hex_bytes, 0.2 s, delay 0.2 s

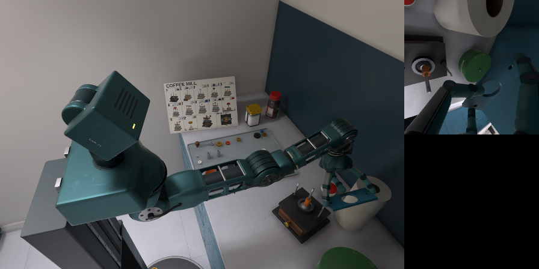R 451 734 474, 24 82 -52, 5 -55 -83, 116, tips 0 17 132, 79 46 150, -78 45 150. Base. Camera 991, -3 68 73, 100 4 0

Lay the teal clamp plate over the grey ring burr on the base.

7CF7A07CF85F73B982501800800800800800800800800800800800800
